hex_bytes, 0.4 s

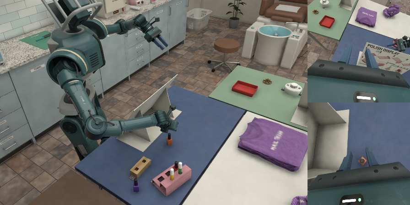R 71 935 1064, 25 77 59, 92 0 -39, 40. L 50 647 1462, 69 61 -39, -50 0 -87, 40. Base. Camera 1841, -1 59 81, 100 2 0

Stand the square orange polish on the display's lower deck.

61880C8D97227FC907A2B800800800800800800A39800800800
